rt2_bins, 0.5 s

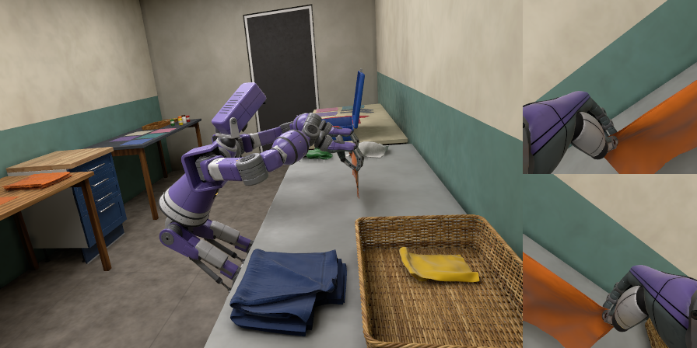R 685 -162 182, 36 1 -93, 93 2 36, 0, tips 16 43 123, 20 58 125, 4 57 124, -13 52 121. L 679 101 183, 37 1 -93, -93 -2 -37, 0, tips 17 -43 122, 21 -57 125, 4 -57 124, -12 -54 121. Base. Camera 657 -1596 608, -23 93 -28, 97 20 -12

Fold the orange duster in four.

0 128 128 128 128 128 128 255 128 128 128 128 128 128 128 128 128 128 128 128 128 128 128 128 128 128 255 128 128 128 128 128 128 128 128 128 128 128 128 124 107 128
